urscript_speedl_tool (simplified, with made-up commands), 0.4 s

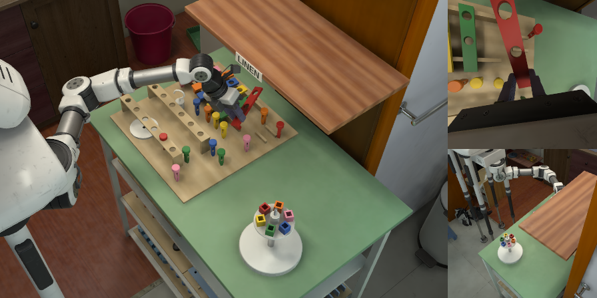R 52 1278 1179, 48 88 -3, 71 -41 -57, 28. Camera 1411, 1 77 63, 100 -1 0

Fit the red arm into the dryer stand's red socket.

speedl(in_tool([-0.189, 0.182, -0.035, 0.30, -0.03, -0.94]), a=5)
rq_move(255)
